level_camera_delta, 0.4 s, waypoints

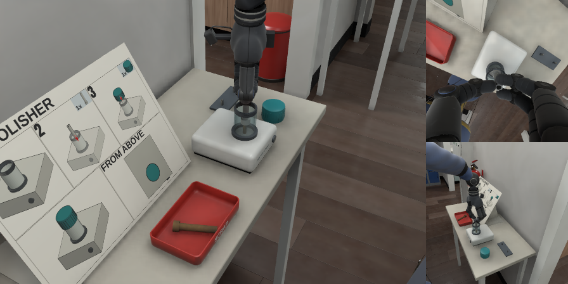R 67 550 838, 0 100 6, 7 -6 100, 0, tips 0 -13 159, 15 7 158, -15 10 160. Camera 1566, 0 63 78, 100 0 0

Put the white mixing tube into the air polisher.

R500511501t500502499i500500500m500495497
